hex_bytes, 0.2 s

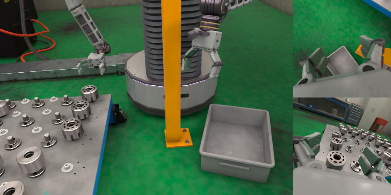R -342 552 1185, -18 13 -97, -98 0 18, 112. L 161 403 795, -22 94 -26, -77 0 64, 99. Camera 901, -4 53 85, 100 7 0

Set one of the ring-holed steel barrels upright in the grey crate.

72280481E8008008000027AF8008D98008008001DC
